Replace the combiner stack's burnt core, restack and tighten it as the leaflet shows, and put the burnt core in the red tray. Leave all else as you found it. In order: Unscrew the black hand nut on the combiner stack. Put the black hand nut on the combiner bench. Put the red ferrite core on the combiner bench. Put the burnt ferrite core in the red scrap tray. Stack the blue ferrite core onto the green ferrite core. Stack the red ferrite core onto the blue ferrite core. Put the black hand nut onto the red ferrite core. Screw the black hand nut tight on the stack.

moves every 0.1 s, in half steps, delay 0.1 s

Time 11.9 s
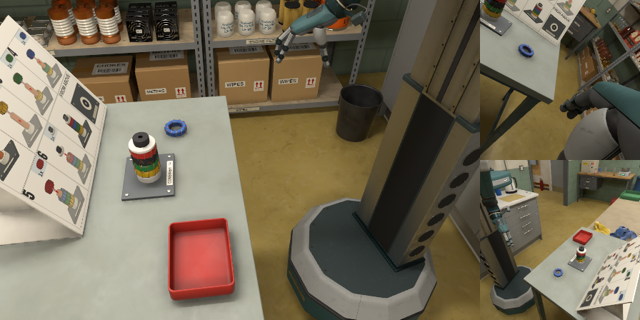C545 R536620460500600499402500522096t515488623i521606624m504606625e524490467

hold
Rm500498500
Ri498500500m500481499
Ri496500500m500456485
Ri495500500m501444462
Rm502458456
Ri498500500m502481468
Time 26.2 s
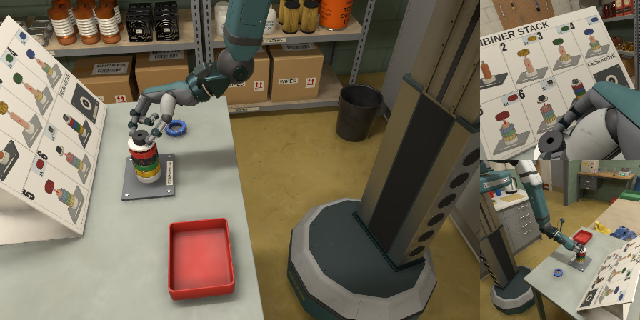C545 R448625394457556429415500552016t515523624i516564625m507544572e522515426

Rt501514497m500500497
Ri502487496m500500497
R499496503m500500497
R498494501
R498490501m500500497
R500488500
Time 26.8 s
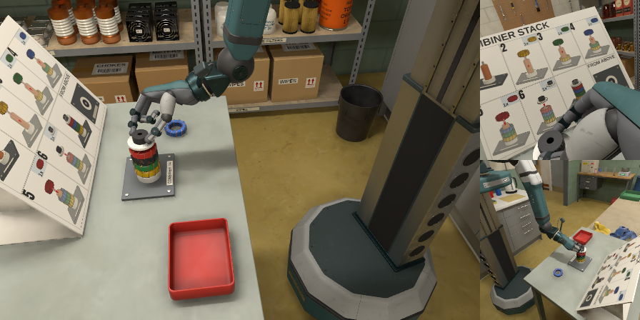C545 R448625395457556429415500552016t515523624i516564625m507544568e522514426

R500488500i501488497m500500497
R500490500
Rm500501498
hold
hold
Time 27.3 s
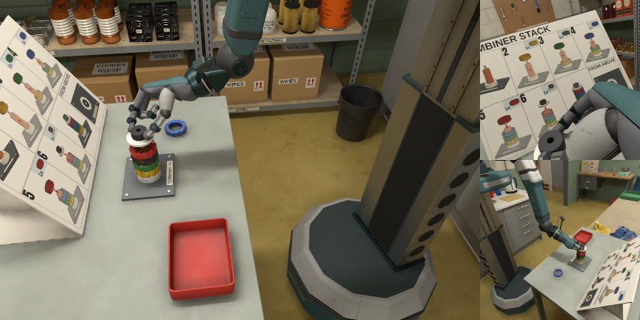C545 R448622395457556429415500552016t515523624i515564625m507544564e522512426

R496488509500502500500
R491480520500504500500
R480486543500508500500
R470500566500512500500
R462512582500516500500
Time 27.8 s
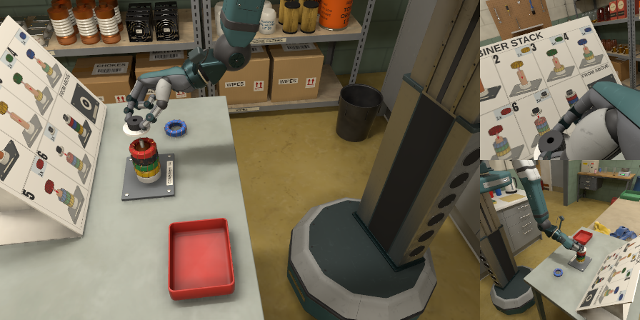C545 R444620403453556432418500557016t515523624i515564625m507545564e521510430

R460522588500516500500
R465538580500514500500
R471556567500512500500
R480578548500508500500
R488592533500506500500
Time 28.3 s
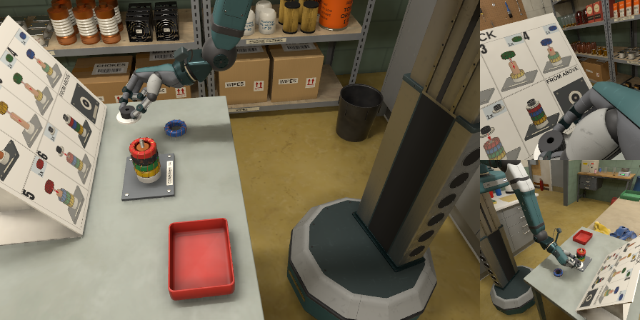C545 R435633421445556438425500566016t515523624i515564625m507545564e520525440

R495590519
R501576509
R502554503
R502534503
hold
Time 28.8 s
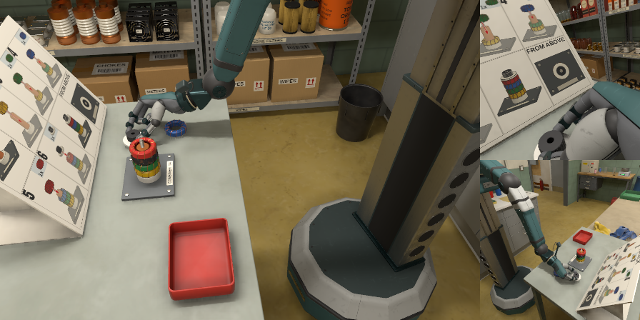C545 R434650423445556438426500567016t515523624i515564625m507545564e525545441

R499504503
hold
hold
Rt500510498i501490497m500500499
R500502500t500503499i500497499
Rt500499500i500501500m500500501
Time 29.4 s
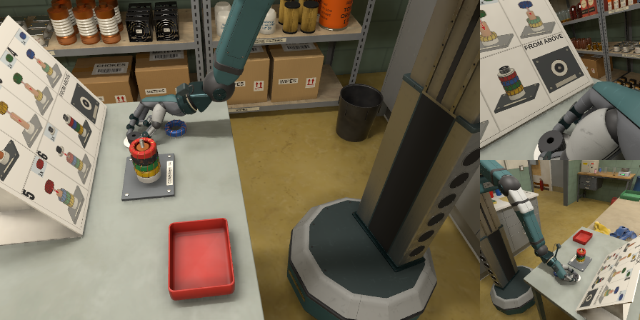C545 R434651423444556438426500567017t515523624i515564625m507545563e525545442

R500500500t500497500i500503500m500500501
R500498500t500495500i500505500
R501496502t500484500i500520500m500500502
R512486512500502500500t500477500i500527500m500499507
R524474523500504500500t500484500m500498508
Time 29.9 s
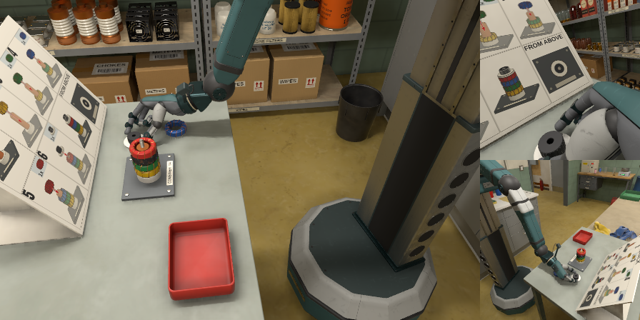C545 R435650424444556439426500568041t515508625i515583626m507544566e525543442

R531462528i500510499m499499507
R537456522500504500500
R536454501500500500500m500501502
R533458473500494500500
R530458442500490500500m500500501
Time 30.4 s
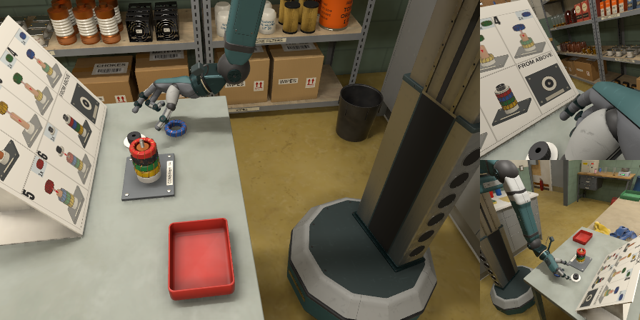C545 R444639427444556439427500568053t515500624i515593625m506544573e520527442

R530458423500486500500
R529456414500484500500
R529458414500484500500
R525464426498486501500
R519474444498490501500
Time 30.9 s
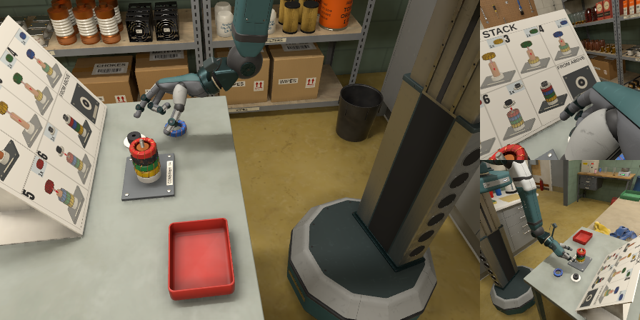C545 R452628407452556433419500558053t515500624i515593625m506543574e521515431

R511486468500494500500
hold
hold
hold
R501500497
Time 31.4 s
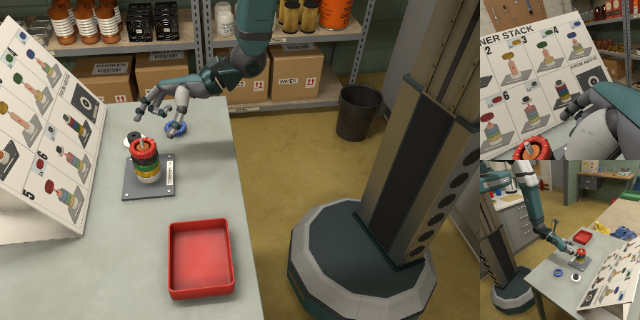C545 R453626403454556431417500556053t515500624i515593625m506543574e521513429

hold
R501500497
hold
R500500500500500500500
R500500500
hold
R498502497t500505500i500494500
R487516480500498500500
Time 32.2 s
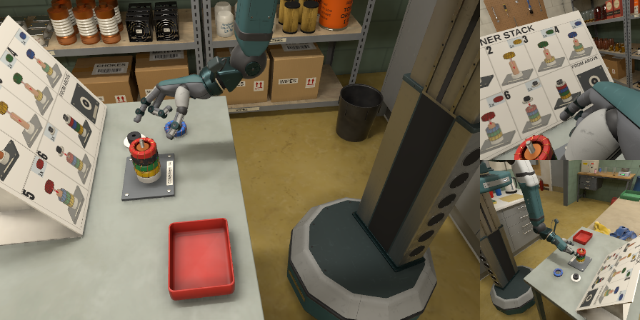C545 R453626402454556431417500556052t515501624i515592625m506543574e521514429

R480528463500494500500i500494500
R480528463t500504500i500494500
R484522474500496500500t500504500i500494500
R491512485t500504500i500494500
R496506493t500504500i500494500
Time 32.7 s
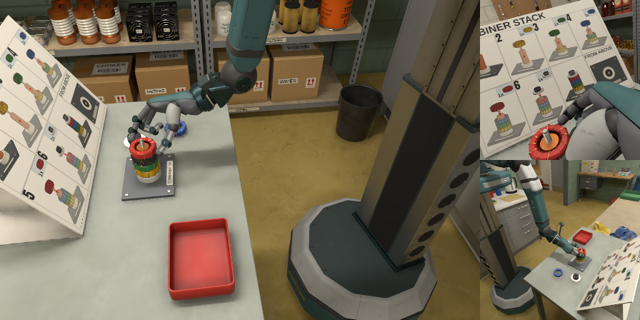C545 R449632394456556429415500552040t515508624i515582625m506543574e523522426

R499504498t500504500i500495500
Rt500504500i500500501
R500500500t500504500i500501500
Rt500504500
Rt500502500i500496500
Rt501506499i501491499m500500498
Rt501511499i502486499m500500497
Rt501512499m500500497
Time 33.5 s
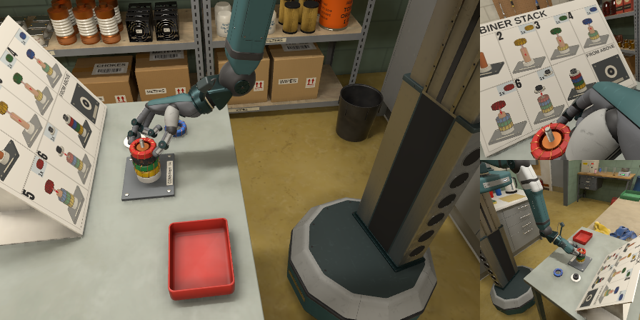C545 R449633394457556429415500552033t515513624i515579625m506543573e523522426

Rt501514498i501486498m500500497
Rm500500497
Rm500500497
Rm500500497
hold
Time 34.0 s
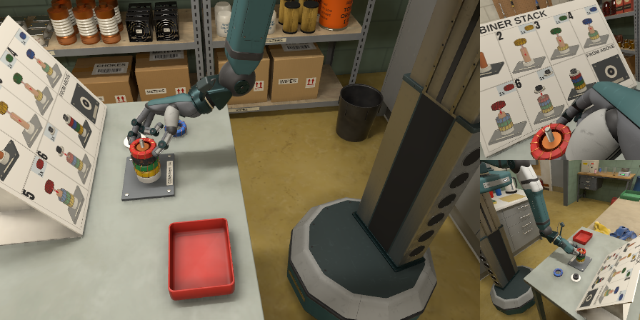C545 R449633394457556429415500552032t515513624i515578625m506543567e523522426

Rt501514499m500500497
hold
R499498503m500500497
hold
hold
Rm500501499
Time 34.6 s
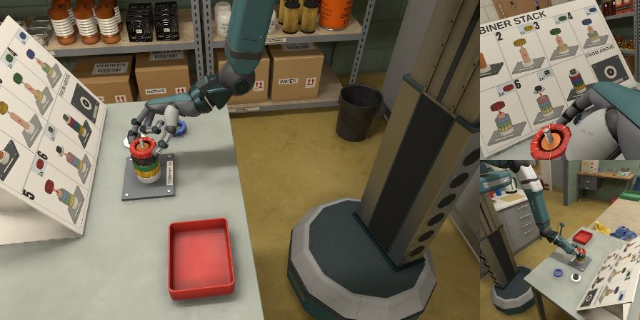C545 R449632394456556429415500552033t515513624i515578625m506543564e523522426

hold
R502488499
R502468499
R504450500
R513442502
R531452500500498500500
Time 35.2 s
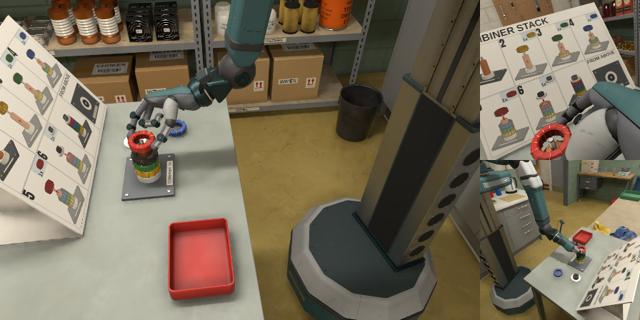C545 R449625395456556429415500552033t515513624i515578625m506544563e522512425

R548474498
R569498497502496499500
R586516499502494499500
R589532499500494500500
R579552498500494500500
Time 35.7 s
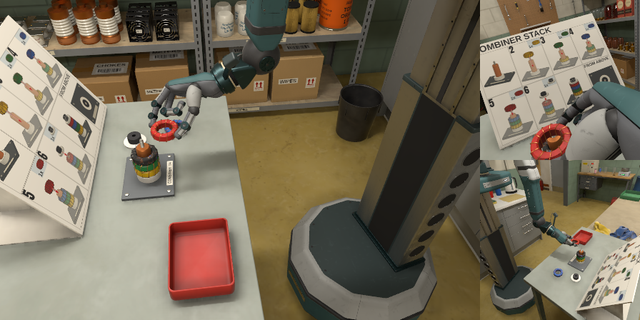C545 R466622395459557428413500549033t515513624i515578625m506544563e523509423

R560572498
R538590497
R522594498500498500500
R510586501
R503566501
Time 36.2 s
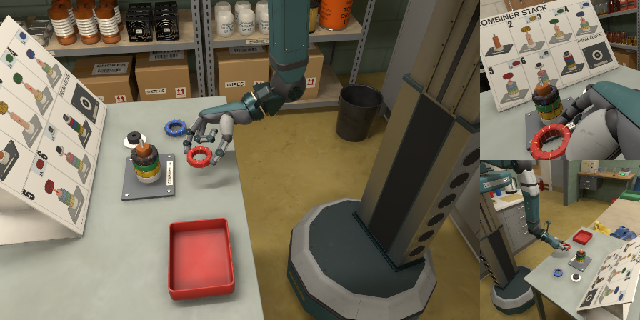C545 R478644395461557427412500547033t515513624i515578625m506544563e525531421

R501542502
R499522503
R499508503
hold
hold
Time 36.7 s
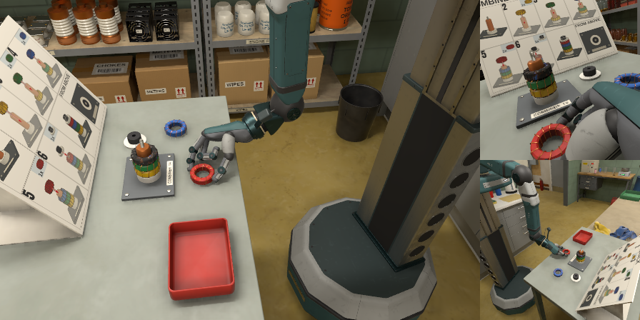C545 R478652395461557427412500547033t515513624i515578625m506544563e527537422

Rt500507499i501493499
Rt501500500i500499500
R500500500t500498500i500502500
Rt500496500i500504500
Rt500490500i500511500m500499503
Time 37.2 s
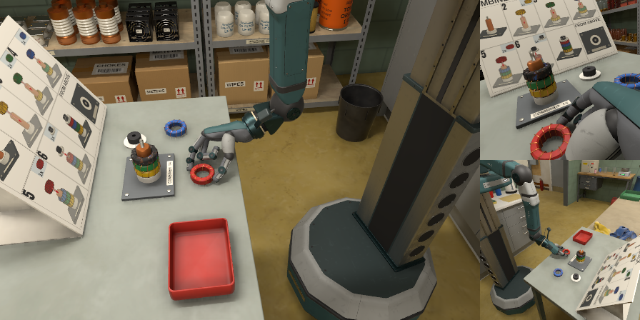C545 R478652395461557427412500547037t515511624i515580625m506544563e527537422

Rt500487500i500514500m500500506
Rt500491500i500510500m500498507
Rt500497500m500500506
Rm500500505
Rm500501504
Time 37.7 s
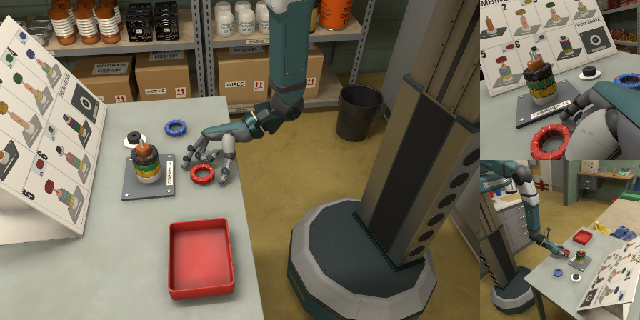C545 R478652395461557427412500547053t515500625i515593625m506543571e527537422

R504494507500502500500
R512482519500504500500
R516468533500506500500
R516458542500508500500
R504456537500508500500
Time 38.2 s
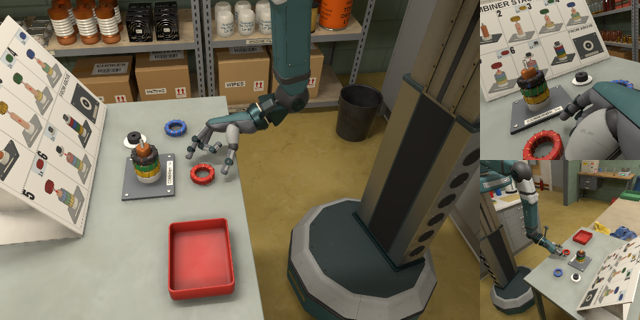C545 R481646401459557429414500550053t515500625i515593625m506544574e524531425

R484460524500506500500
R457464510500504500500
R433466499500504500500
R417464495
R411462494502502499500
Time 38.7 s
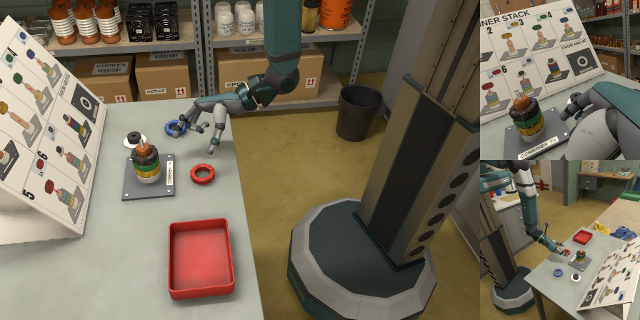C545 R468636404456557431416500554053t515500625i515593625m506544574e522521428

R421466494502502499500
R437472497
R460482499
R481492500
R496500500500500500500
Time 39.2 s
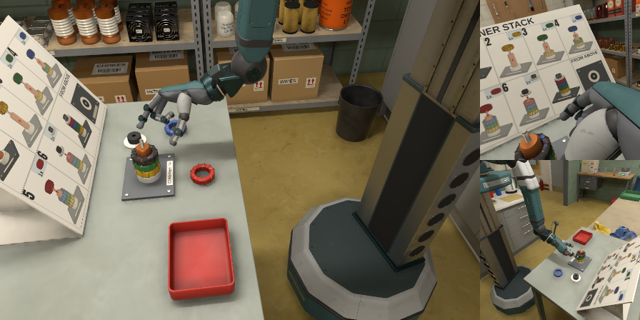C545 R454630402455557432416500555053t515500625i515593625m506544574e521516429

R501500502
hold
R494510490t500504500i500495500
R482526471500496500500
R477532463500494500500t500504500
R478528469t500504500i500495500
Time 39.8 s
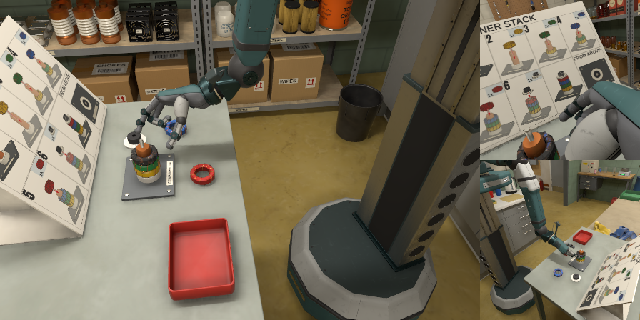C545 R451633398456557431415500553048t515503625i515589625m506544574e522522427

R486518481500498500500t500504500i500495500
R492508491500498500500t500504500i500495500
R498504497t500504500i500495500
R499502498t500504500i500495500
Ri500495500
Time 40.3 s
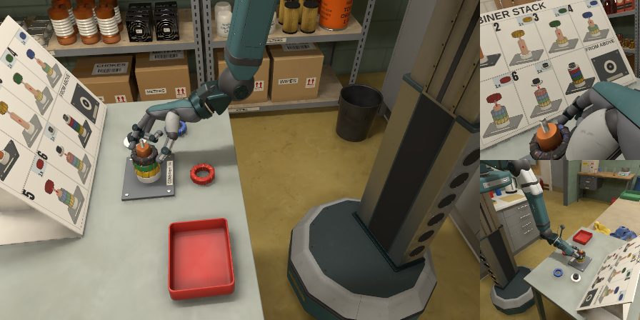C545 R449637394458557430414500552039t515509625i515582625m506544574e523526426

Rt500503500i500495500
Rt500503500i501500500
Rt500504500
Ri501495500
Rt501507500i501488499m500500497
Rt501511499i501484498
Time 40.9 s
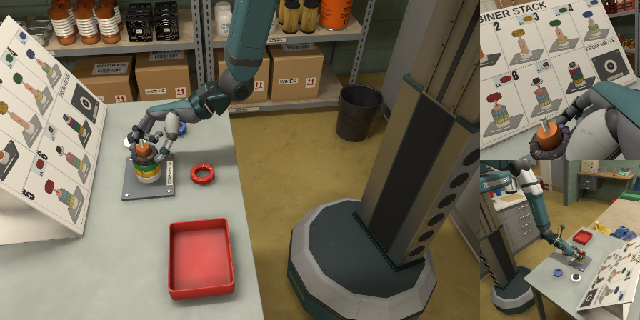C545 R449637394458557430414500552034t515512625i516578626m506544573e523526426

Rt501512499i501486498m500500497
Rt501514498i501485497m500500497
Rm500500497
Rm500500497
R500488500i501486498m500500497
R503468501
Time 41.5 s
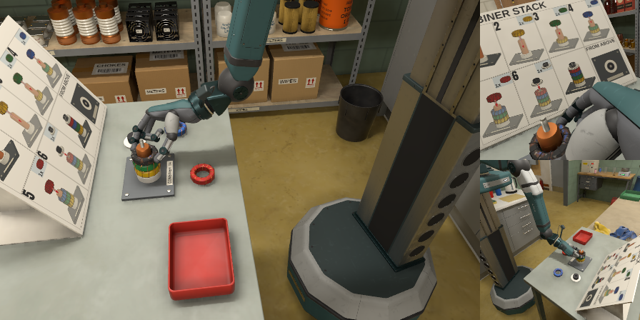C545 R449637394458557430414500552033t515512624i515577625m506544568e523525426

R502446499m500500497
R503430498
R510432489500498500500m500500497
R516448476500494500500
R527470460502492499500
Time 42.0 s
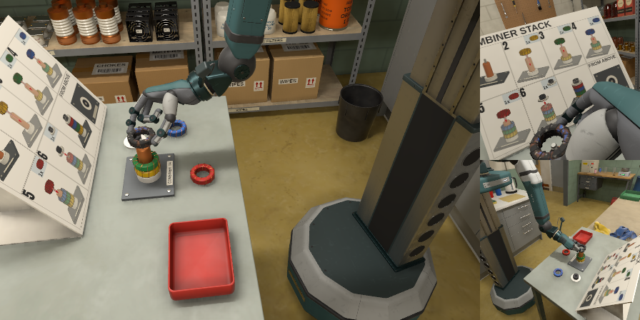C545 R450622393458557430414500551033t515513624i515577625m506544564e523510424

R541490442502488499500m500501499
R552506428502484499500
R558510419502482499500
R562512417502480499500
R562512417502480499500
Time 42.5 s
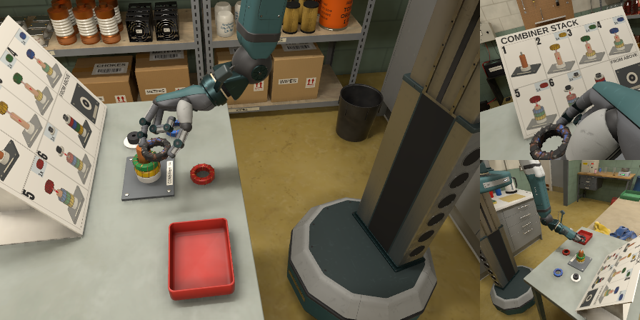C545 R463621376469559426408500539033t515513624i515577625m506545563e527508413

R562512417502480499500
R562512414502480499500
R562514414502480499500
R560518418502480499500
R553528430502484499500
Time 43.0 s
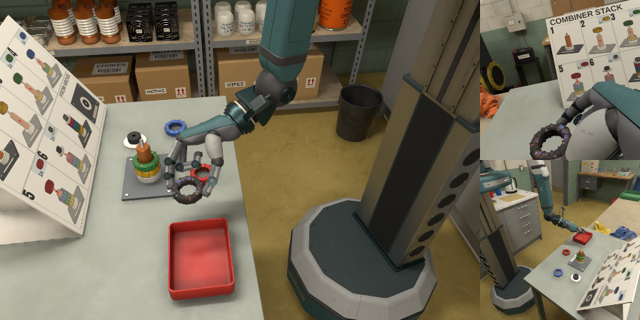C545 R479625354483561423402500522033t515513624i515577625m506545563e534511401

R540544447500488500500
R527554464500492500500
R515556482
R506540494500498500500
R502518499
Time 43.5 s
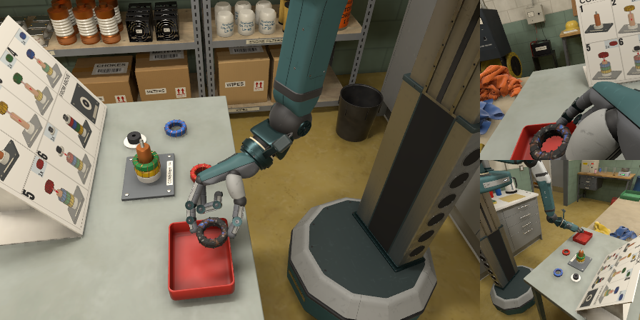C545 R487638344489561422401500514033t515513624i515577625m506545563e538523396

hold
R501500502
hold
hold
R499512491500498500500
R499528484
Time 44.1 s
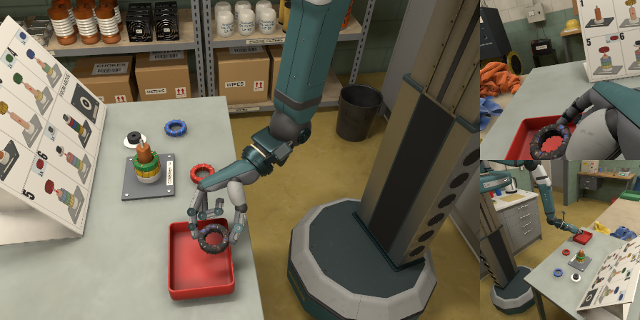C545 R487639344490561422401500513033t515513624i515577625m506545563e538525396

R501542483500498500500
R500548488500498500500
R501542494
R501536502t491513499i502485498
R498530504t490512500
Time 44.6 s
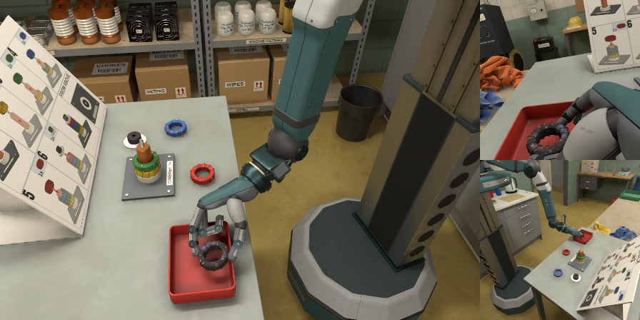C545 R488647340491560421401501512032t528514624i514578625m506545563e541535396

hold
R495522508
hold
hold
hold
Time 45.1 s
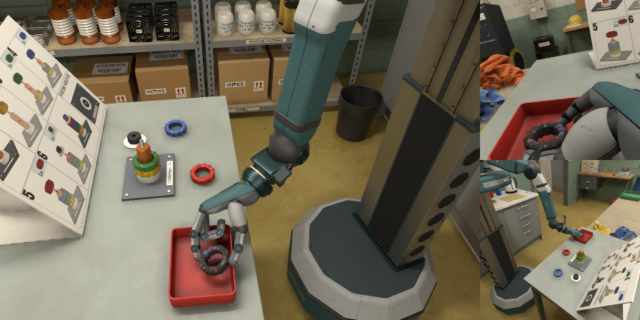C545 R488648339491560421401501512032t532514624i515577625m506545563e541535396

R493498500508496502500
R492478491515492502500
R489470490519490505500t488512499
R489472493526486508500t496513498i502486498
R485476495535478511500t502513498
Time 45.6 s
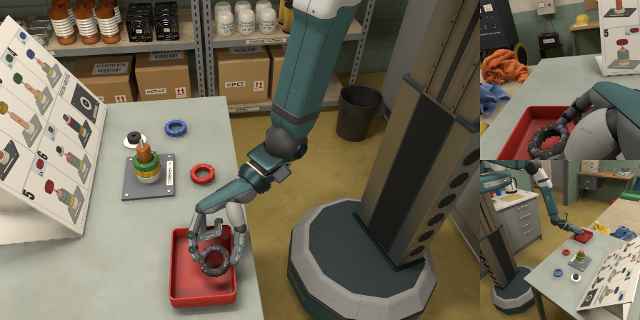C545 R487644337496570429400498504033t518513625i515577626m506545563e540527394

R485480495546470514500t505514498i501486498
R486486492551464513500
R486492492551460513500
R488496496551456513500
R488500496548454513500
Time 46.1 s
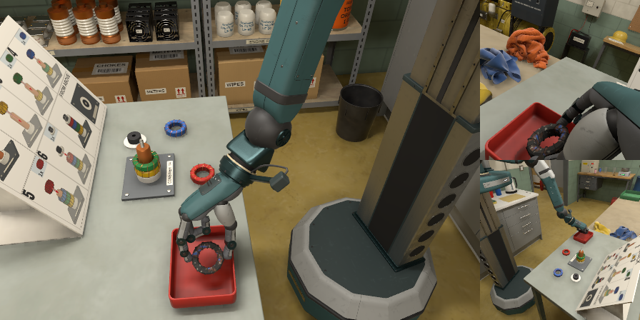C545 R484642337503594466406491468033t523513625i514577625m506545563e540518394

R490506495545454512500i501487498
R490512495542452511500
R492520495535458511500
R498526497525466510500
R501526497515474509500
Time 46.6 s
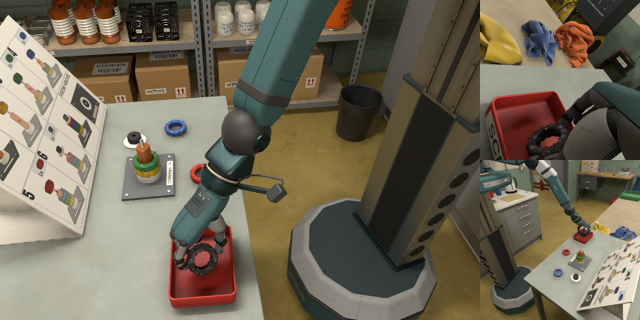C545 R481646337499600501426499433033t524513624i514576625m506545563e540523394

R504526500510484508500
R503524501505492504500
R499510498
hold
R501502502
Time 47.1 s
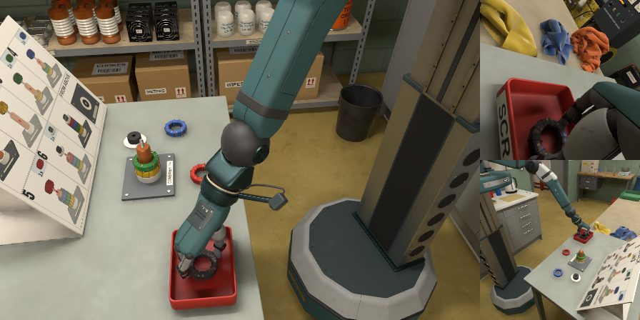C545 R481650337495600505432500427033t524513624i514577625m506545563e541527394

hold
hold
Rt499510499i501491499
Rt500503500i501497500
Rt500499500i500501500
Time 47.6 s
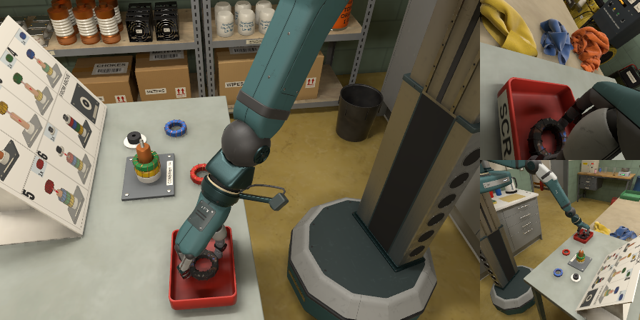C545 R481650337495600505432500427033t524513624i513577625m506545563e541528394

Rt500497500i500503500
Rt500495500i500505500
Rt496487500i501515500m500499505
Rt493491500i501512500m500499506
Rt493496500i501507500m500500506
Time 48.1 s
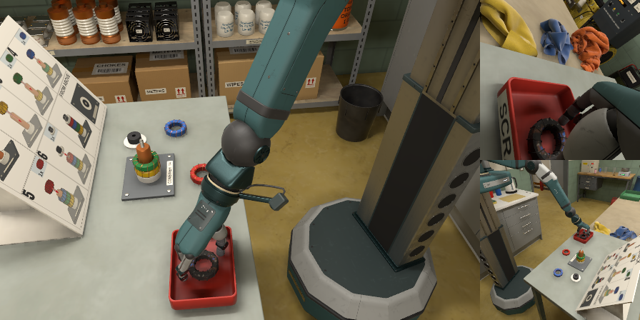C545 R481650337495600505432500427050t521502625i514590626m506544566e541528394

R500496500t495501500m500500506
R500478500t497501500m500500505
R501454502t498501500m500499504
R499436506500502500500
R497430511497506499500m500500501
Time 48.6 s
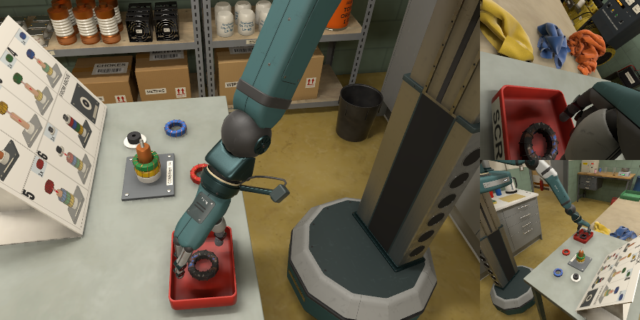C545 R481642337495600505431500427050t515503625i515591626m506543573e540518393

R495444526493512497500m500500501
R494468544489520497500
R491490562486526497500
R487502574483530496500
R486508577482532497500
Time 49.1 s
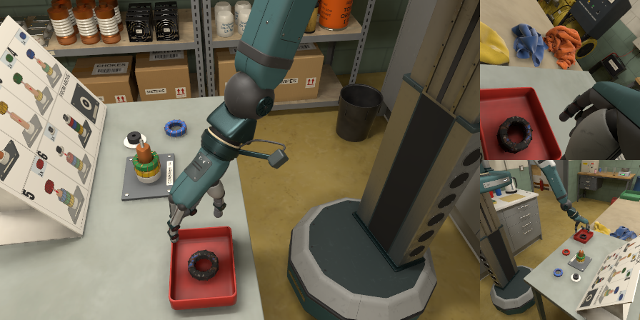C545 R479634349497600494419494442050t515503625i515591626m506543574e537506398

R487510578482532497500
R487510578482534497500
R487510578480534498500
R489510577480532498500
R489510577481532500500
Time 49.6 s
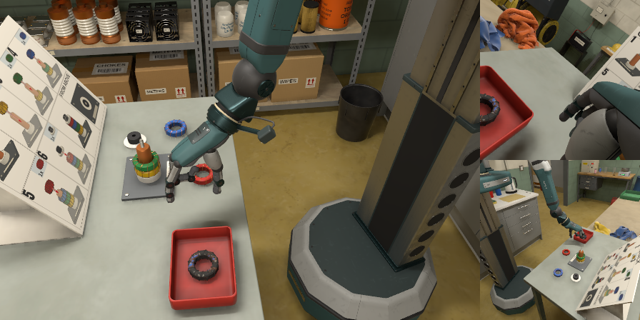C545 R476636369495597477405488471050t515503625i515591626m506543574e531506407

R487510578479532501500
R487510578479532501500
R489510577478532499500
R489510577478532499500
R489512577479532501500
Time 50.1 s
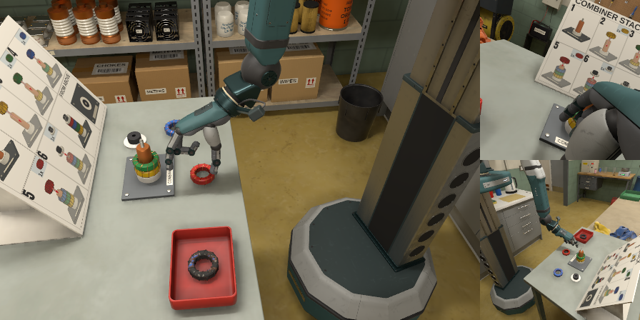C545 R473639388486591462401486503050t515503625i515591626m506543574e525510417

R489510577479532501500
R492510578479530504500
R491510576479530504500
R491512576479532504500
R491512576477532505500
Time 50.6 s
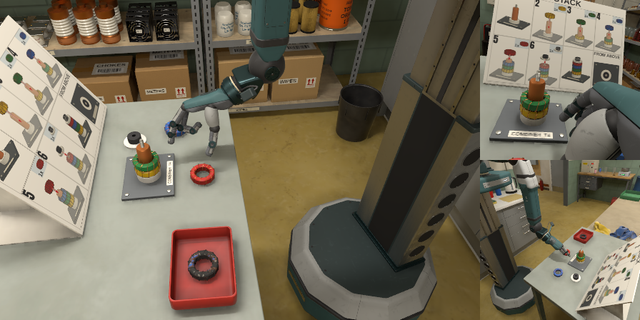C545 R470641407471582450407488534050t515503625i515591626m506543574e521516429

R490510579477530505500
R490510579477530505500
R492512578478530506500
R492512578476530508500
R492512578476530508500
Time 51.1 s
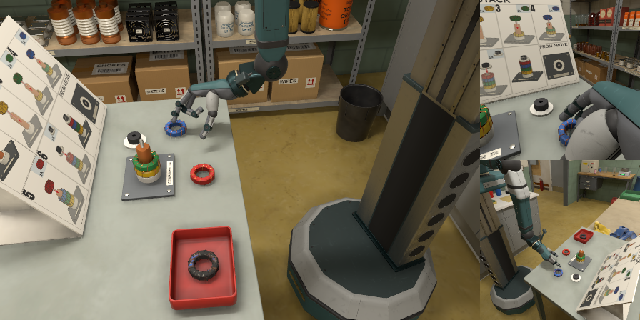C545 R467644427453568444420494560050t515503625i515591626m506543574e520524441

R491510576479528508500
R492510564483522506500
R494508548487518506500
R498504527493510504500
R500500512497504502500
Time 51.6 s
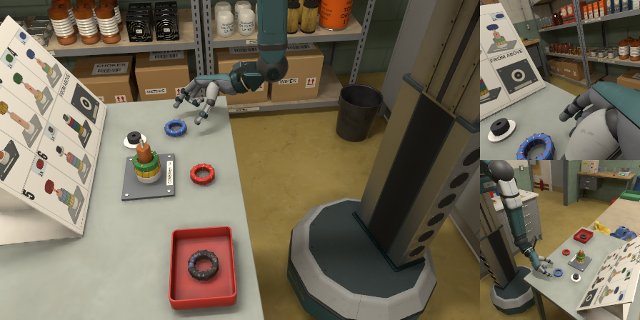C545 R465645441439557445433500574050t515503625i515591626m506543574e520530450

hold
hold
R483518484500496500500t500504500i501496500
R469532470500494500500
R470532467500494500500t500504500
